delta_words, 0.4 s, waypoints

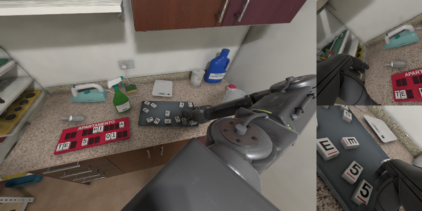R 177 591 397, 0 100 -1, -23 0 97, 32, tips 13 9 92, 13 70 92, 5 37 62, -8 34 56, -18 33 50. L -450 228 184, 0 100 0, 66 0 -75, 81, tips 13 10 103, 18 -89 104, 3 -90 105, -11 -90 102, -24 -88 86. Base. Head -41 48. Camera 1524, 0 75 67, 100 0 0

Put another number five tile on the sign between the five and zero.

R left 2 down 3 tipaway 0 close 1t501502500i500498500m500500500r500500500l500500499 L right 0 B500500500 E501500
